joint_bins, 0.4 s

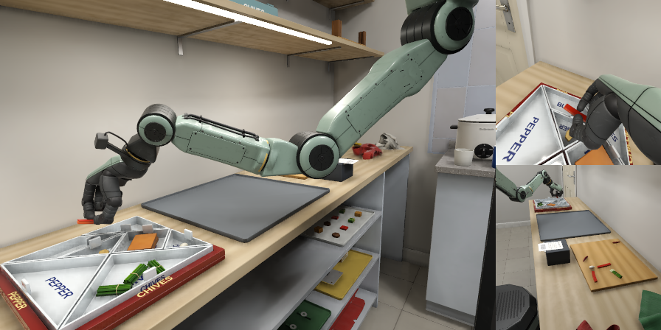R joints -53 44 67 -19 -73 59, 589 614 87, 0 36 -93, 100 1 0, 2, tips 23 40 128, 24 69 130, 8 53 79, -13 50 70. Torso joints 578. Base. Camera -56 850 333, 64 -74 -21, -76 -64 -4

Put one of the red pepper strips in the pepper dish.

101 148 83 110 148 169 0 128 128 128 129 127 127 128 128 127 128 128 128 128 128 128 128
